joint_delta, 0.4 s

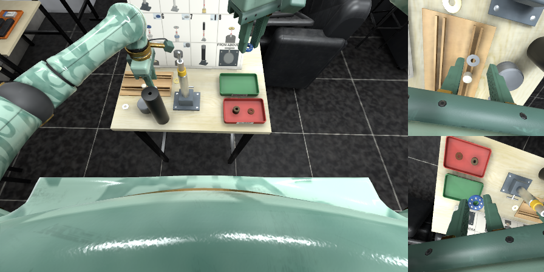R joints 95 27 -74 101 139 -133 93, 470 -103 1045, -1 -1 -100, -47 88 0, 24. L joints 62 29 -59 84 98 -120 -6, 531 187 840, -1 1 -100, -100 2 1, 37. Torso joints 311. Base. Head 0 69. Camera 133 0 1320, 36 0 -93, 0 -100 0

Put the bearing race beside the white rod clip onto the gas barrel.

R500500500500500500500495 L485500507483468527466500 B500500500
